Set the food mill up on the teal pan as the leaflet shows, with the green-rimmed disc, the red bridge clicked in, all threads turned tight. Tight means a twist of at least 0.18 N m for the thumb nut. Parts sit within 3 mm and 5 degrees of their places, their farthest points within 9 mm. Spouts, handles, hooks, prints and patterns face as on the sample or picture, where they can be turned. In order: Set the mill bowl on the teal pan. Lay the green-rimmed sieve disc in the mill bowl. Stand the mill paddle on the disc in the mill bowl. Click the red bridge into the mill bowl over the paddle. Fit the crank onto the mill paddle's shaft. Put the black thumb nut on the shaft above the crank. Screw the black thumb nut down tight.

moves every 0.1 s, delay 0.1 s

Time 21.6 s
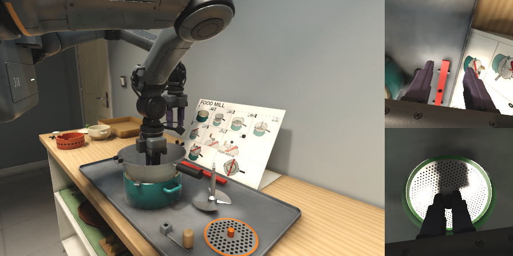C514 R472577402500600500556500417016e503471346 L483552467500600500572500569046e417453483

hold
hold
hold
hold
R500491500
R501480500500501500504
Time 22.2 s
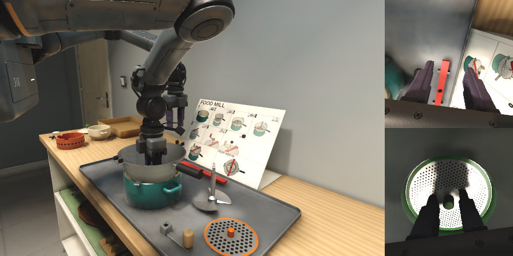C514 R472575402500600500556500417032e503470345 L483552467500600500572500569046e417453483

R504468499500505500500
R507460498499510500500
R516459497499514500500
R525463495500516500500
R535472492500516500500
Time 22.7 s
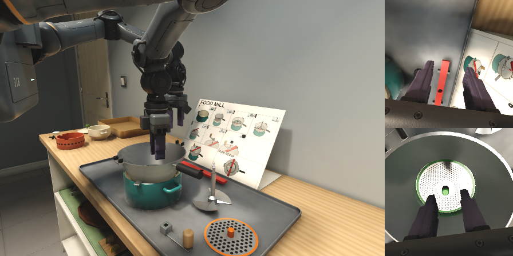C514 R479556401500600500538500407036e504459337 L483552467500600500572500569046e417453483

R541482490500516500500e502482477
R544489490500517500500e500482481
R546495490500517500500e502492484 L500500500
R547500490500517500500
R545504490500516500500
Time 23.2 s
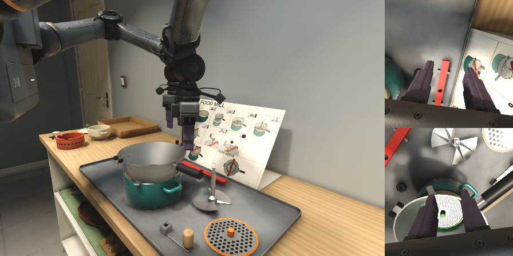C514 R503550395500600500507500400036e506454326 L484552467500600500572500569046e417453483

R540510490500514500500
R533515492500512500500
R519516496500507500500
R507515499
R501509500
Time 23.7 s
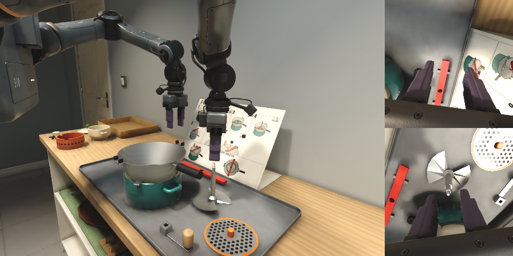C514 R517557392499600500489500401036e509460324 L484552467500600500572500569046e417453483

R500503500
hold
hold
R499507500500501500500
R499514501
R499517500499501499500
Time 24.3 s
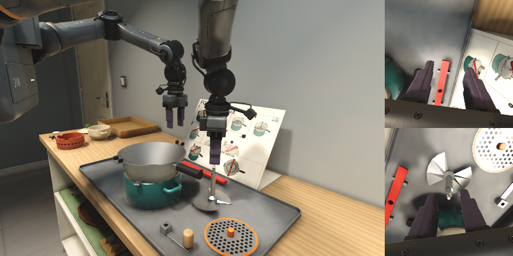C514 R517560392500600500489500401036e509463324 L484552467500600500572500569046e417453483

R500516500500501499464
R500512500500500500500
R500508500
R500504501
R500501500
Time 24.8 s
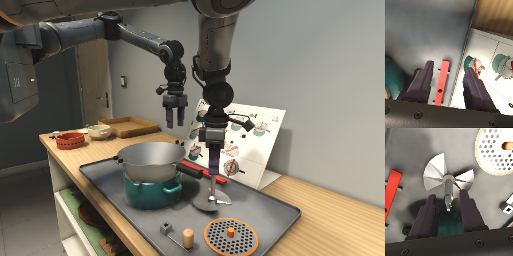C514 R517567392500600500488500401019e509466326 L484552467500600500572500569046e417453483

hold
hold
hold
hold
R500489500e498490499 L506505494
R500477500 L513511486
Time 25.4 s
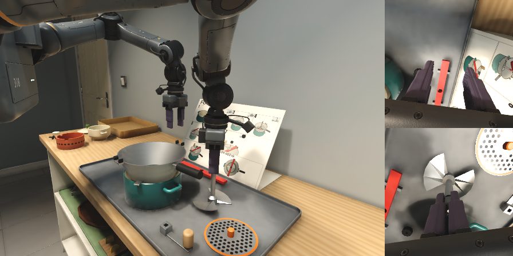C514 R517567392500600500488500401008e509466326 L484553467500600500572500569046e417453483

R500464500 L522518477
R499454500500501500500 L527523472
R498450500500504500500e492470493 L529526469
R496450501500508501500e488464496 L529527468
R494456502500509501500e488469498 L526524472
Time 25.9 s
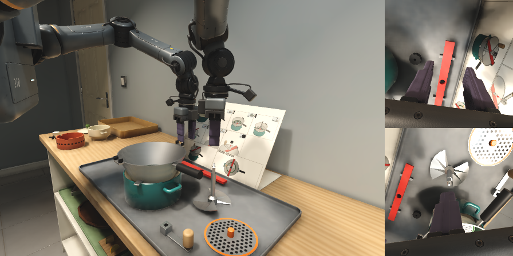C514 R516541393500600500482500402000e505449322 L499566451500600500572500569046e436463472

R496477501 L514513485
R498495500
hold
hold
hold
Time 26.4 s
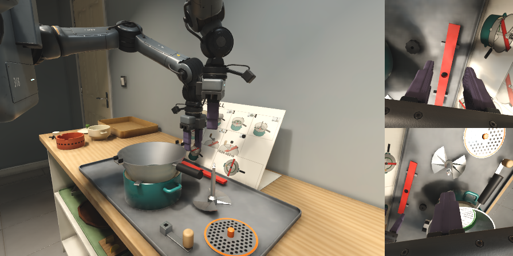C514 R515535393500600500478500403000e504446322 L502569447500600500572500569046e439465468

R501508500500499500536
R502517499500498500500
R503528498500496500500
R504535498500494500500
R504536499500494500500
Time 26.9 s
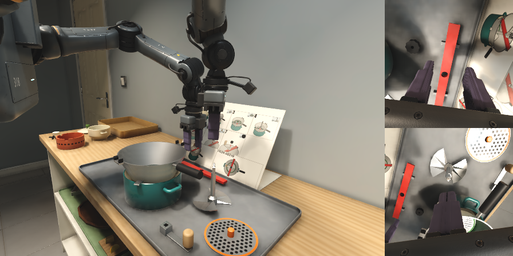C514 R516546392500600500484500401014e506452323 L502569447500600500572500569046e439465468

R504532499500495499500
R502524499500497499500
R501516500
R501508500
hold
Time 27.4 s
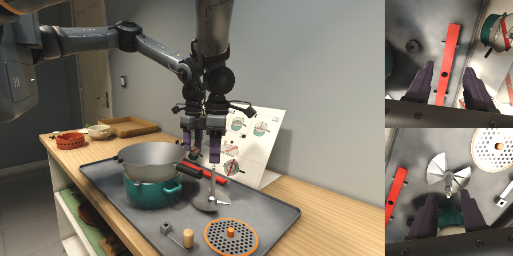C514 R517558392500600500488500401036e508458325 L502569447500600500572500569046e439465468

hold
R499507500
R499514500e501506503
R499517500e501507504
R500516501500501500464e501507503
